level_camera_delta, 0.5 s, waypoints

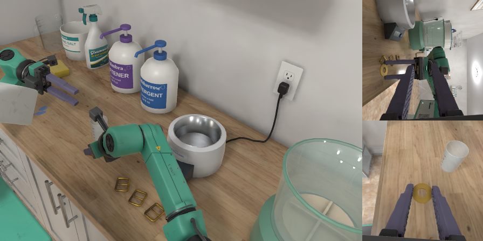R -201 611 625, -47 68 56, 77 0 64, 32. L -263 492 704, 88 16 -45, 14 -99 -7, 29. Camera 692, 4 62 78, 100 -7 0

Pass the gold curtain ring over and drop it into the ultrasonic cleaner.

R535410520508463510490 L546508476500500500500
